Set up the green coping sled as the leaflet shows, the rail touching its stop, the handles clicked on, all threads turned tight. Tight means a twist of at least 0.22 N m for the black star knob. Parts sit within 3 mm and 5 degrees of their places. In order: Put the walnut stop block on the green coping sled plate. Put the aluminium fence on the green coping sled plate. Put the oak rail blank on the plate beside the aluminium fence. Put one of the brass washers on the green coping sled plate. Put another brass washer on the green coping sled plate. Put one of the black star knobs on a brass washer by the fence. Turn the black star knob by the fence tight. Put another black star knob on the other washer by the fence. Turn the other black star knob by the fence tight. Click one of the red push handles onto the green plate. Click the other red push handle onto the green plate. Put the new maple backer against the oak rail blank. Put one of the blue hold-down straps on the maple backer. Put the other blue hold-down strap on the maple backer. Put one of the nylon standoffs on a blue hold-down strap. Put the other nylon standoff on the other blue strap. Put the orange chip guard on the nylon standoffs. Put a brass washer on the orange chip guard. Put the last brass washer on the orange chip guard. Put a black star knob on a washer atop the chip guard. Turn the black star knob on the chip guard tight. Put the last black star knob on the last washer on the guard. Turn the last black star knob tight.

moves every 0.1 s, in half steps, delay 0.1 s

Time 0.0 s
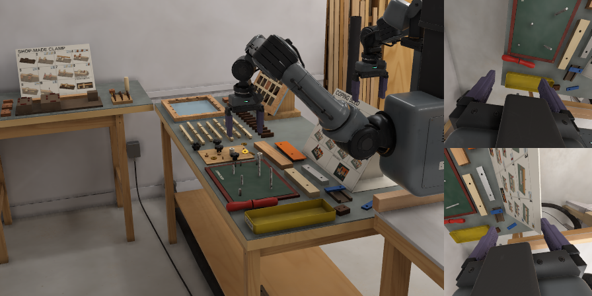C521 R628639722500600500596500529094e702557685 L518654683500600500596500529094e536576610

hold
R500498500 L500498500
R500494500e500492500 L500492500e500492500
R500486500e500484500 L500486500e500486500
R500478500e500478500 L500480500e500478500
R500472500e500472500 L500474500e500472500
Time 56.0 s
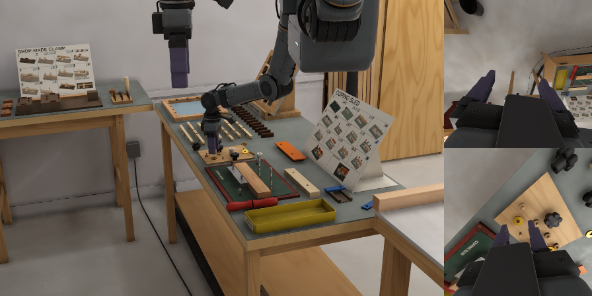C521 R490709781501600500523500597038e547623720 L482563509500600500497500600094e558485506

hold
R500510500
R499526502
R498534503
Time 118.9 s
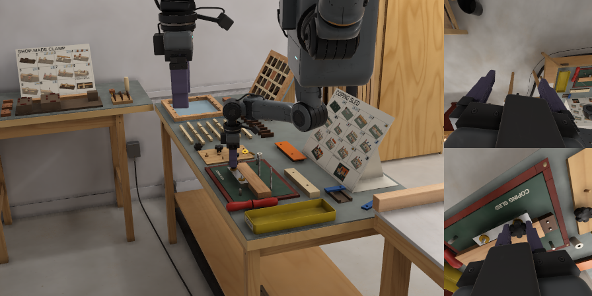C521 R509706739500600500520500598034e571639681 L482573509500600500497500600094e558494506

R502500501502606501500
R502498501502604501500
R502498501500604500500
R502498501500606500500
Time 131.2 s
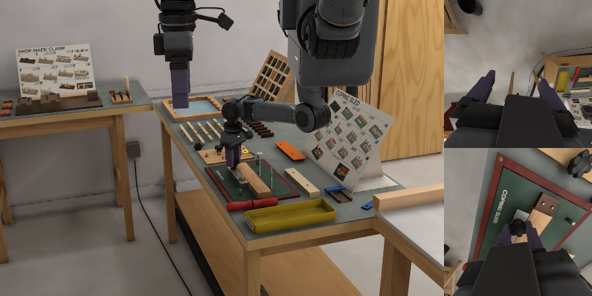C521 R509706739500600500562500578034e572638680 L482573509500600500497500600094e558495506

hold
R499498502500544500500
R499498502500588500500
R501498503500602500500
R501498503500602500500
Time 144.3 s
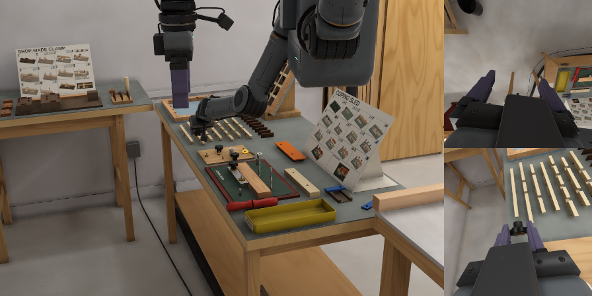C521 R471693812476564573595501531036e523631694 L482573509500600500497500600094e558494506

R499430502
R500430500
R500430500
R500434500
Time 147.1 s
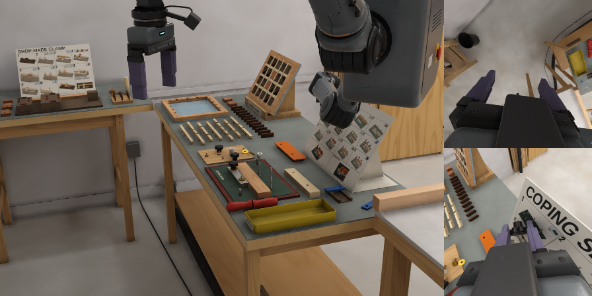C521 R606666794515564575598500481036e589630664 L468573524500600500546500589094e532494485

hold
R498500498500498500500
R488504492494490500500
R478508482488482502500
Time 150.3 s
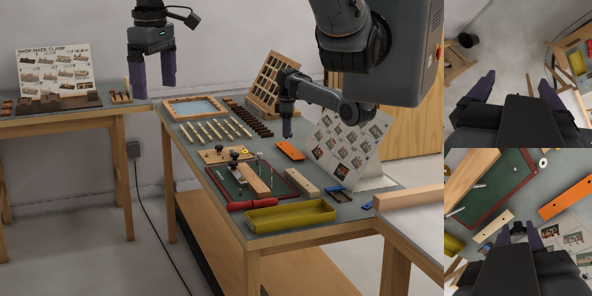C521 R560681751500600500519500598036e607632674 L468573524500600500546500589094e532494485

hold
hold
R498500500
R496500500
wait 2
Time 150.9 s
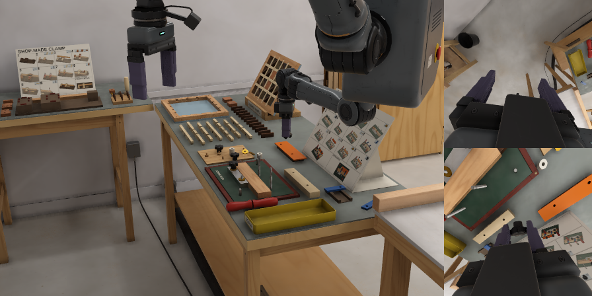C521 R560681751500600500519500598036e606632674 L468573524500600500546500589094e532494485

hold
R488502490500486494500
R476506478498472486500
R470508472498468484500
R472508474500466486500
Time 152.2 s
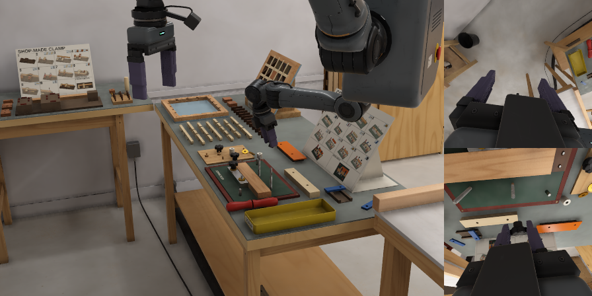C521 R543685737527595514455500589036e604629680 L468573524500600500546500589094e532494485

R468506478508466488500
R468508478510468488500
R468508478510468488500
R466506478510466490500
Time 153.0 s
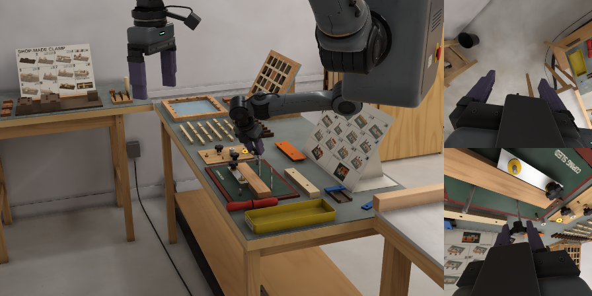C521 R528689727528586543417499555036e600625685 L468573524500600500546500589094e532494485

R464506476512466492500
R464510478514466494500
R464524480514468496500
R468536480512472496500
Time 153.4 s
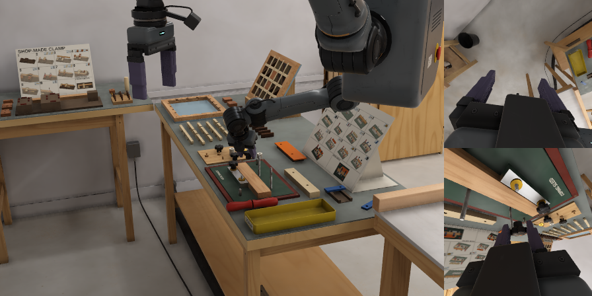C521 R520691722519579558405500532036e596622687 L468573524500600500546500589094e532494485

R480542486506482498500
R492542496
R498526500
hold
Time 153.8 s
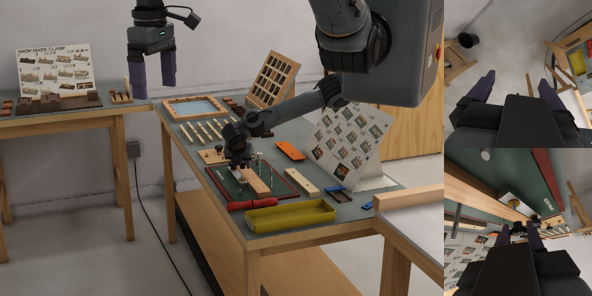C521 R517700720514576563402500521036e591620686 L468573524500600500546500589094e532494485

hold
hold
hold
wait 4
R498504488
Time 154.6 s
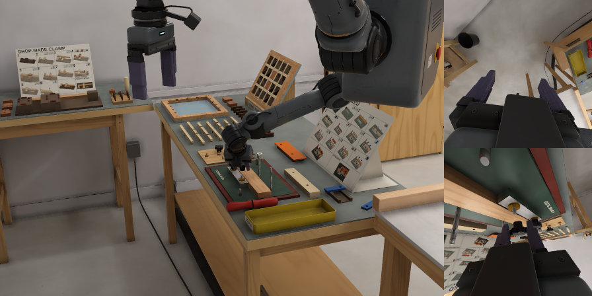C521 R517700720514577563402500521036e592621686 L468573524500600500546500589094e532494485

R496508476
R496512474
R498514482
R498514492
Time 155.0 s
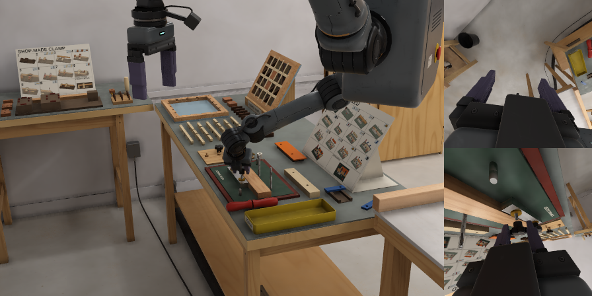C521 R516702715514576563402500522036e590621684 L468573524500600500546500589094e532494485

R498514498
R500514500
R500512500
R500508500
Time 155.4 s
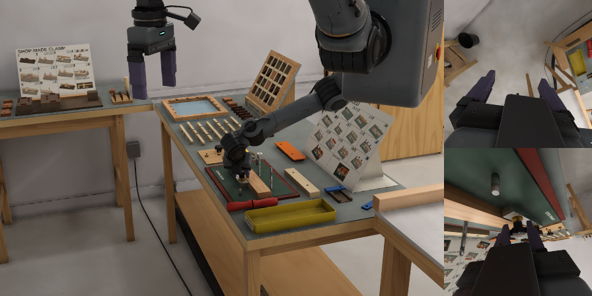C521 R516705715514576563402500522036e588621682 L468573524500600500546500589094e532494485

hold
hold
R500506502498498500520
hold
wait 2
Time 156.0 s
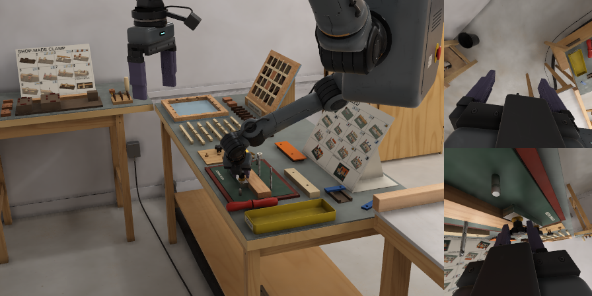C521 R516705715514576563402500521036e588621682 L468573524500600500546500589094e532494485

hold
R500500500500500500500
hold
R500500500
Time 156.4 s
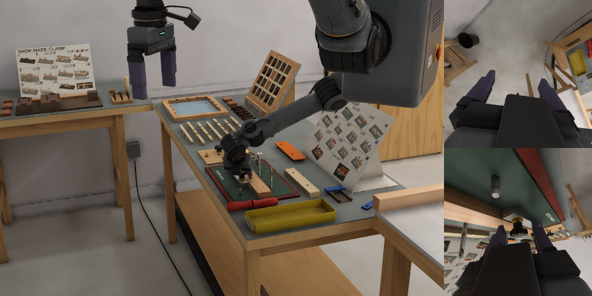C521 R516706715514577563402500521056e588621682 L468573524500600500546500589094e532494485

R500500500496496500500
R500498500488490502500
R498496502480486504500
R498496502474482504500e544514508
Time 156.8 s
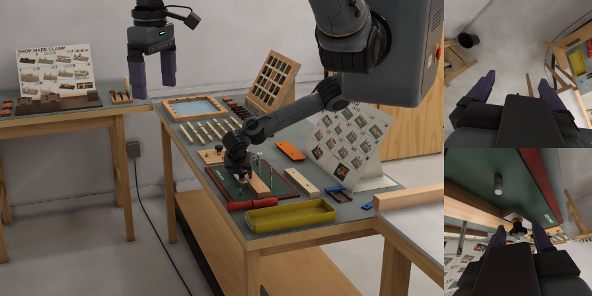C521 R516705715509582557401500515056e593622684 L468573524500600500546500589094e532494485

R498494502472478504500
R500496500472478502500
R498496502472480500500
R498498500472480500500
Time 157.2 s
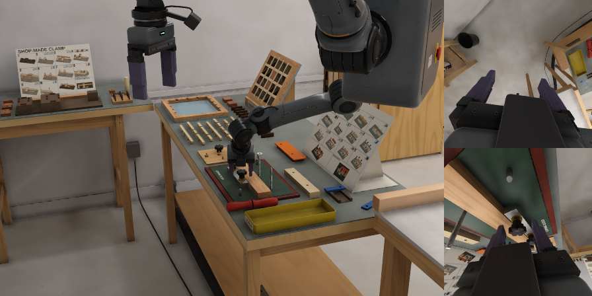C521 R515704715500592538400500498056e599625684 L468573524500600500546500589094e532495485

R500502500472480498500
R502504500472478496500
R500502502472478498500
R502504500472480496500
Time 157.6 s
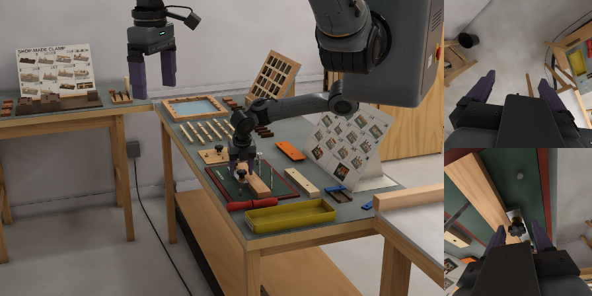C521 R515705715497598517402500482056e597625683 L468573524500600500546500589094e532495485

R502506498474482494500
R500502500478484494500
R502502500484488496500
hold
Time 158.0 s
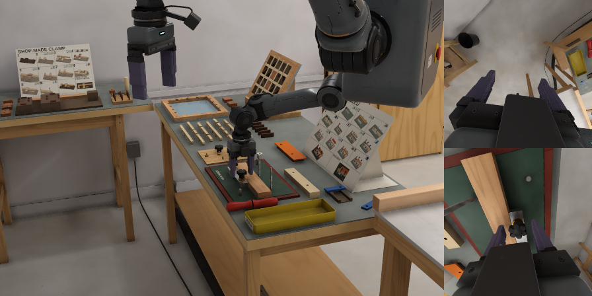C521 R516705715499600500405500470056e589620685 L468573524500600500546500589094e532494485

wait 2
R500500500500500500460
R500500500500500500460
R500500500500500500460
hold
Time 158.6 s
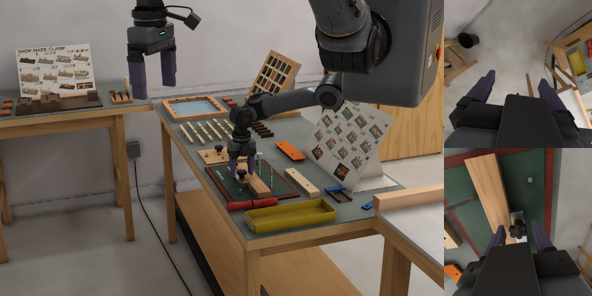C521 R516706715500600500405500469056e589620685 L468573524500600500546500589094e532494485

hold
R500500500500500500460
R498500500500500500466
hold
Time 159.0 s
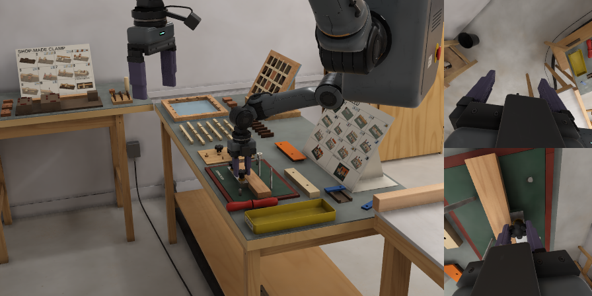C521 R516706715500600500405500469034e589620685 L468573524500600500546500589094e532494485

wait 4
R498500500500546500500
R498500500500592500500e510526464
R498500500500608500500
R500500500500608500500
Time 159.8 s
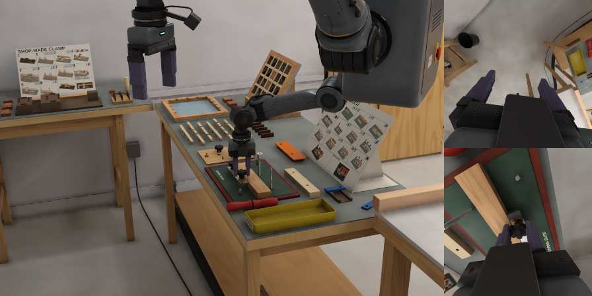C521 R516706715500600500401500513034e590624679 L468573524500600500546500589094e532495485

R500500500500608500500
R500500500500610500500
R500498500500610500500
R500498500500610500500
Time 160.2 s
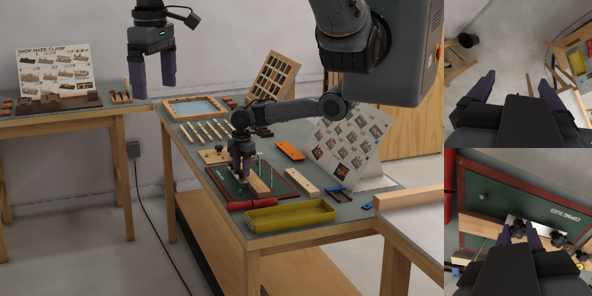C521 R516706715500600500443500582034e591628672 L468573524500600500546500589094e532495485

R500498500500608500500
R500498500500608500500
R500498498500608502500
R500498498500610502500
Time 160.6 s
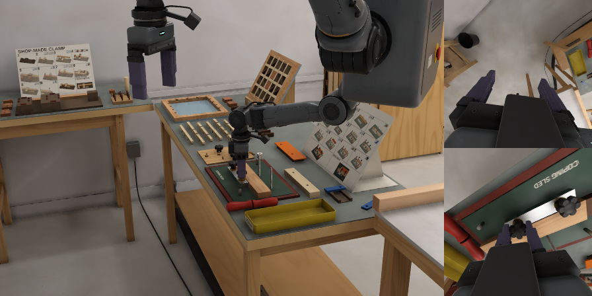C521 R516706715500600500522500598034e589629666 L468573524500600500546500589094e532494485

R500498498500610502500
R500498498500608502500
R500498498500608502500
R500498498500608502500
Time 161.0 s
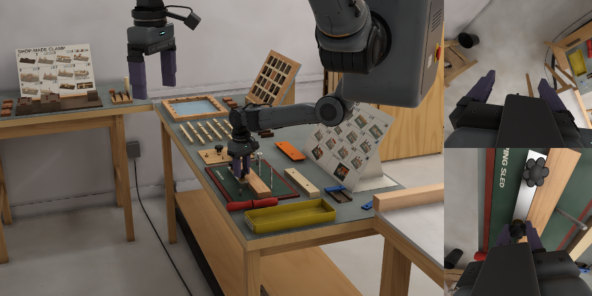C521 R516706715500600500587500550034e585628663 L468573524500600500546500589094e532494485

R500498498500608502500
R500498498500610502500
R500498498500610502500
R498498498500608502500
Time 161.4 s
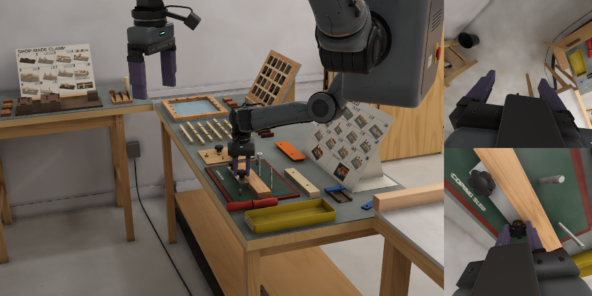C521 R516706715500600500595500469034e577623661 L468573524500600500546500589094e532494485

R498498498500608502500
R498498500500610502500
R498498500500610502500
R498498500502608502500
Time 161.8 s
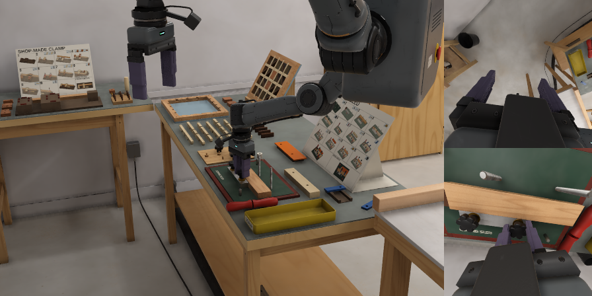C521 R516706715501600500542500409034e569617660 L468573524500600500546500589094e532494485

R498498500502608502500
R498498500502608502500
R498498500502608502500
R498498500502608500500
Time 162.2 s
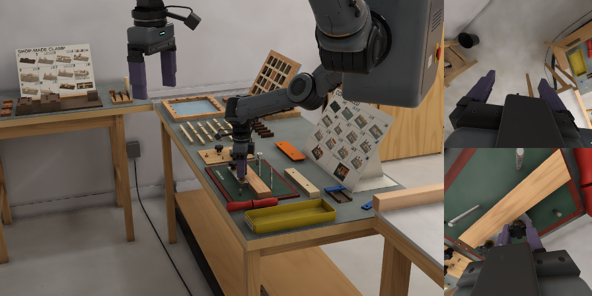C521 R516706715500600500461500408034e563611661 L468573524500600500546500589094e532495485

R498498500502608500500
R500498500502608500500
R500498502500606500500
R500498502500596500513
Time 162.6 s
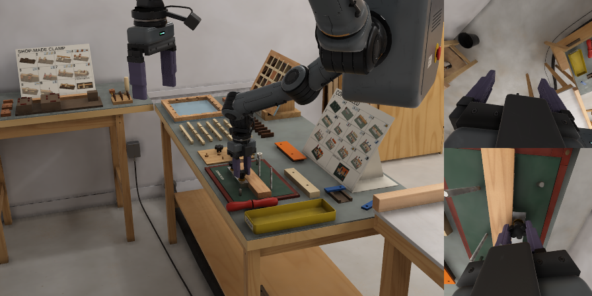C521 R516706715500600500406500467034e559607662 L468573524500600500546500589094e532495485

R500498500502560500500
R500498500500524500500
hold
hold
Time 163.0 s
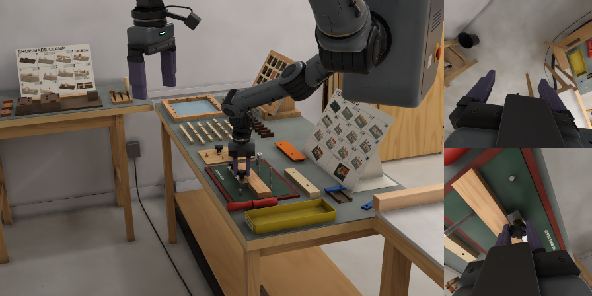C521 R516706715500600500400500504035e558605662 L468573524500600500546500589094e532495485

hold
hold
hold
hold
R500500502500454500500e510514496
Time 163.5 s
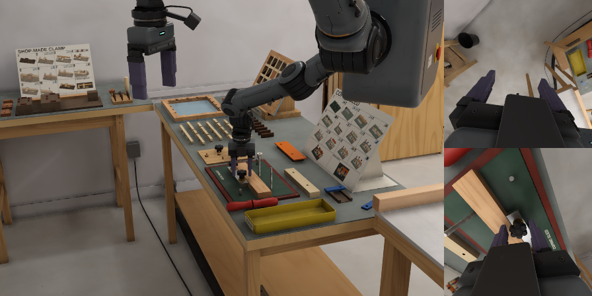C521 R516706715500600500400500504047e558605662 L468573524500600500546500589094e532495485

R500500502500408500500
R502500498500392500500
R498500500500392500500
R498500500500392500500
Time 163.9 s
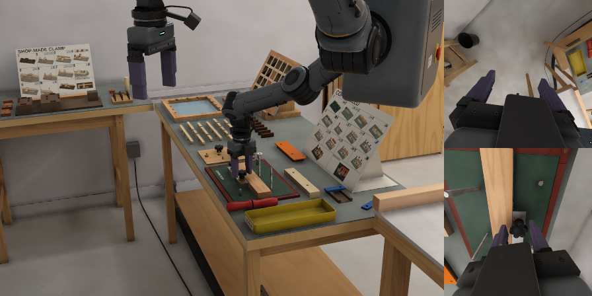C521 R516706715500600500425500433047e561610661 L468573524500600500546500589094e532495485

R500500502500392500500
R500500500500392500500
R500500500500392500500e528530492
R500500500500392502500
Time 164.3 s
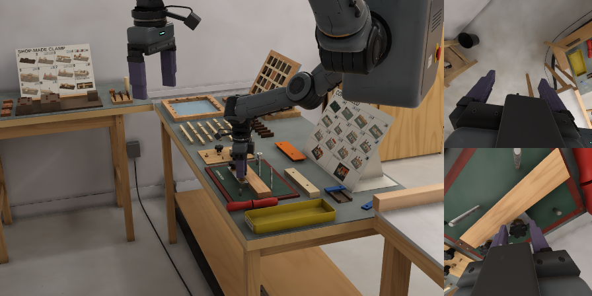C521 R516705715500600500500500400047e566615660 L468573524500600500546500589094e532495485

R502502498500392500500
R498500500500392500500
R500500502500392500500
R500500500500392500500
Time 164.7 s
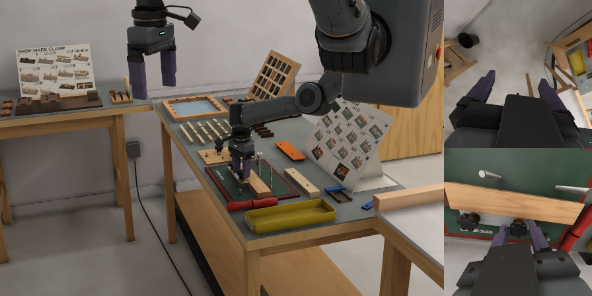C521 R516705715500600500574500433047e573621660 L468573524500600500546500589094e532495485

R500500500500392500500
R500500500500392500500
R502500500498392500500
R500500500498392500500
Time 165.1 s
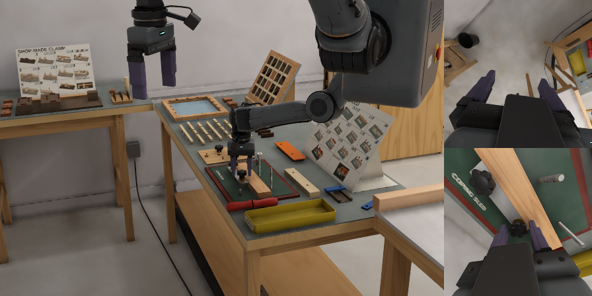C521 R516705715500600500599500511047e581626661 L468573524500600500546500589094e532495485

R498500502500392502500
R500502500500394500500
R500500500500394500500
R500500502498394500500
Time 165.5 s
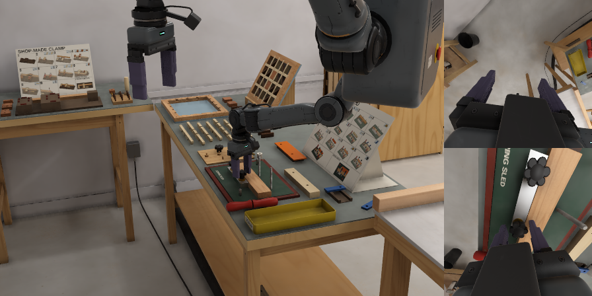C521 R516706715500600501559499581047e587629664 L468573524500600500546500589094e532495485

R500500500498392500500
R500500500500392500500
R500500500500394502500
R500500500498394500500
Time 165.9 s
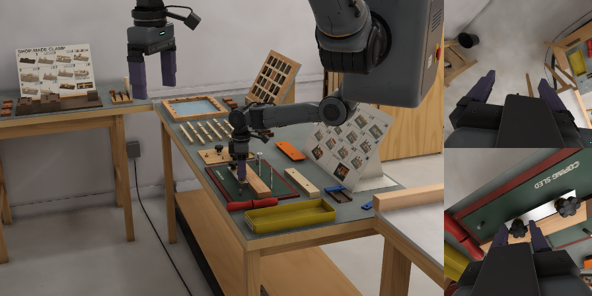C521 R516706715500600501479499598047e591629669 L468573524500600500546500589094e532495485

R500500500500392500500
R498498500500392500500
R500500500498392500500
R498500500498394500500
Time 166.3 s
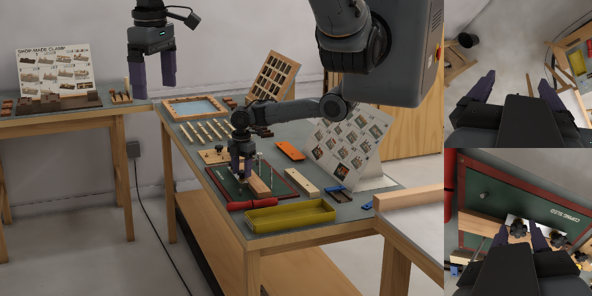C521 R516706715500600501413500550047e591626675 L468573524500600500546500589094e532495485

R500500500500404500460
R500500500500440500460
R500500500498478500460
hold
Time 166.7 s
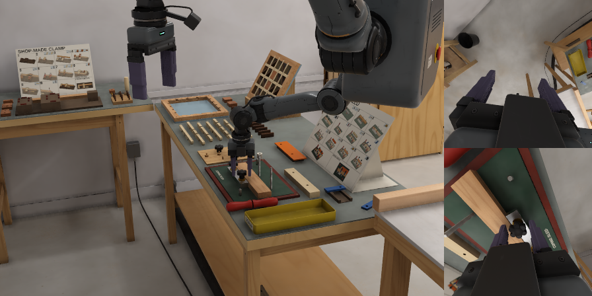C521 R516706715500600500400500504047e590623681 L468573524500600500546500589094e532495485

hold
R500500500500500500466
hold
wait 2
R498500500500546500500
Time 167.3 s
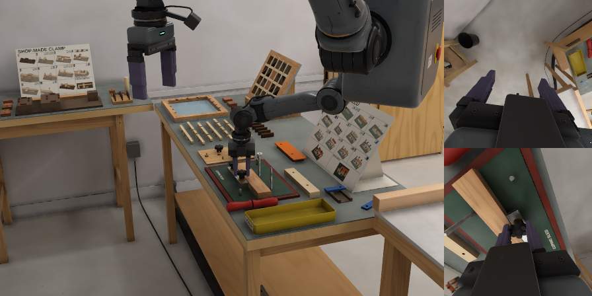C521 R516706715500600500400500503034e590623681 L468573524500600500546500589094e532495485

R498500500500592500500
R500500500500606500500
R500500500500606500500
R500500500500608500500
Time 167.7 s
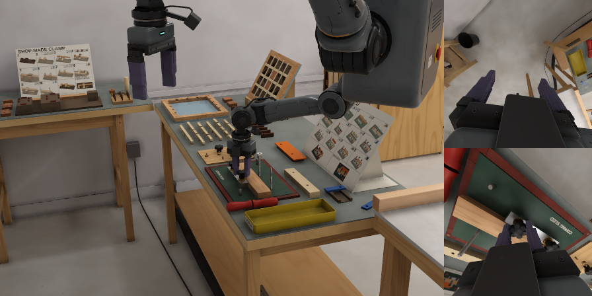C521 R516706715500600500422500563034e591627674 L468573524500600500546500589094e532495485

R500498500500608500500
R500498500500608500500
R500498500500608500500
R500498500500608502500
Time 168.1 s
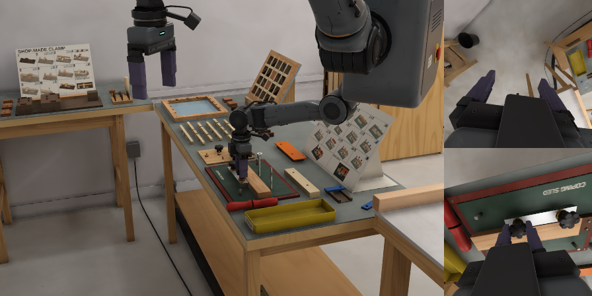C521 R516706715500600500493500600034e590629668 L468573524500600500546500589094e532495485

R500498500500608502500
R500498500500608500500
R500498500500608500500
R500498500500608502500
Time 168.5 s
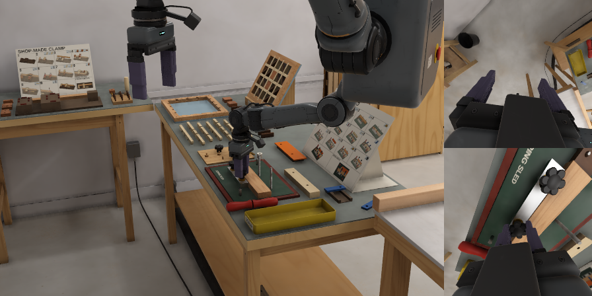C521 R516706715500600500568500573034e587628664 L468573524500600500546500589094e532495485

R500498500500608502500e468486482
R500498500500608500500
R500498500500608502500
R500498500500608502500
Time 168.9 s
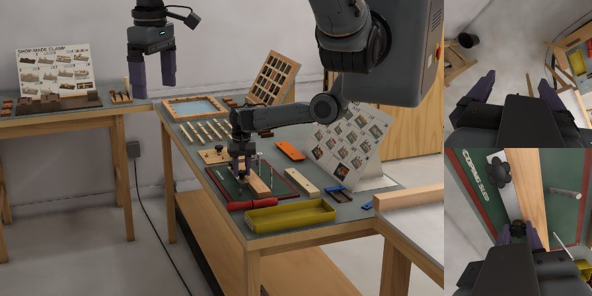C521 R516706715500600500600500500034e579625661 L468573524500600500546500589094e532494485

R500498500500608500500
R500498500500608502500
R500498500500608502500
R500498500500606500500
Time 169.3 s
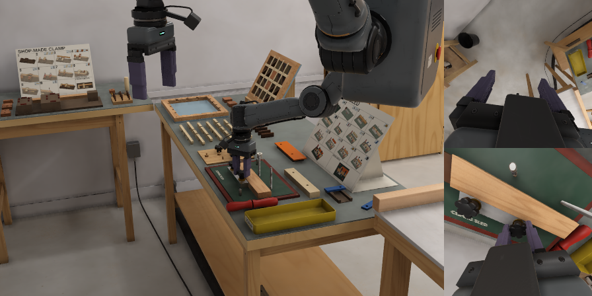C521 R516706715500600500568500426034e571619660 L468573524500600500546500589094e532494485

R500498500500606500500
R500498500500606500500
R500498500500606500500
R500498500500606500500
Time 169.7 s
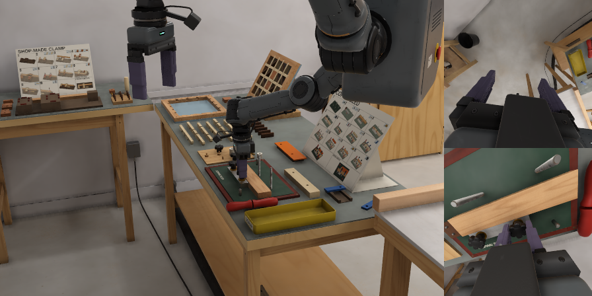C521 R516706715500600500492500400034e564613661 L468573524500600500546500589094e532494485

R500498500500606500500
R500498500502606500500e486486500
R500498500500606500500
R500498500500606500500
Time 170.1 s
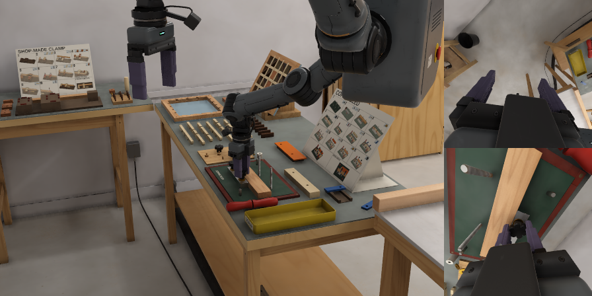C521 R516706715500600500422500438034e561609662 L468573524500600500546500589094e532495485

R500498500502606500500
R500498500500604500500
R500498500500596500513
R500498500500560500500
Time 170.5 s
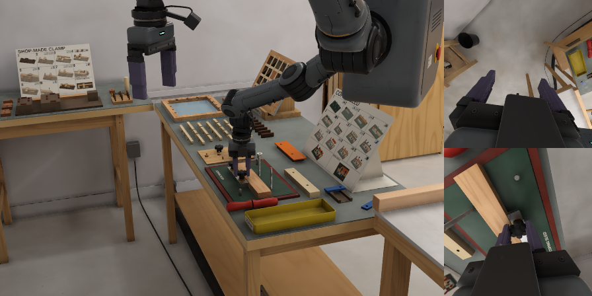C521 R516706715500600500401500513034e558605663 L468573524500600500546500589094e532495485

R500498500500522500500
R500498500500506500500
hold
hold
